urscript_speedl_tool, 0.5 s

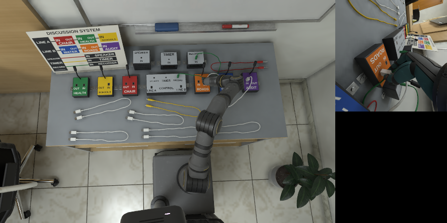R 232 1218 468, -2 86 51, -100 0 -4, 2, tips 13 28 104, 13 48 106, 6 37 57. Base. Camera 1280, 2 97 23, 100 -2 0

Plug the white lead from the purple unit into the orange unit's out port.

speedl(in_tool([0.008, -0.005, 0.013, 0.00, 0.00, 0.00]), a=5)
rq_move(254)
set_thumb([0.004, 0.030, -0.020])
set_index([0.006, -0.029, -0.025])
set_middle([0.000, 0.000, -0.005])
set_base([0.000, 0.000, 0.000])
